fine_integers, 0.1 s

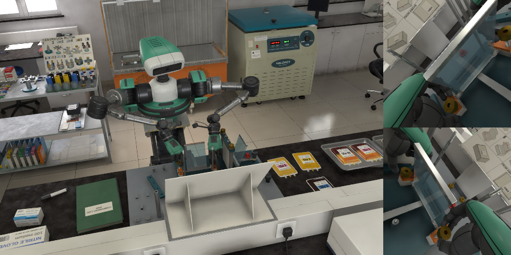R 415 10 106, 0 0 -100, 87 50 0, 20, tips 15 28 124, 24 64 126, 6 64 125, -10 43 56, -22 42 51. L 415 194 88, 3 4 -100, -97 25 -2, 34, tips 15 -22 125, 24 -71 125, 7 -71 126, -10 -40 66, -21 -39 59. Base. Camera 1816 -171 1187, -84 15 -52, 21 98 -4
41488,963,10598,15699,27158,11,2038,1535,2845,12429,2368,6395,12562,572,6371,12534,-1024,4324,5586,-2181,4175,5109,41541,19402,8825,-18907,24488,262,3356,1481,-2248,12459,2390,-7102,12540,656,-7105,12553,-966,-4014,6595,-2134,-3929,5941,0,0,0

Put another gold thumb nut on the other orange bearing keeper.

41508,949,10535,15787,27289,158,583,1634,4007,12143,2243,5775,12380,563,5901,12375,-1038,4356,5559,-2138,4174,5112,41548,19392,8805,-18907,24490,264,3356,1465,-2261,12458,2388,-7109,12537,653,-7113,12550,-970,-4030,6599,-2114,-3930,5942,-11,0,1
